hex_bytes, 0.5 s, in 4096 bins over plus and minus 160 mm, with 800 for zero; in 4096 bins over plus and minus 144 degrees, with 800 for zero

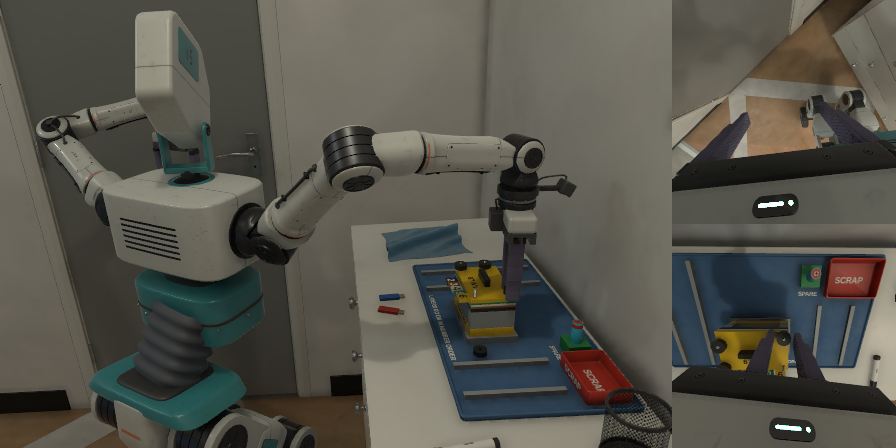R 299 496 885, 0 100 0, -13 0 -99, 34. L -487 453 1522, 0 100 0, 86 0 -52, 128. Base. Camera 610, -2 37 93, 100 6 0

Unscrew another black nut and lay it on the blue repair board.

8008037F78027FFB81BB7800800800800800800000800800800
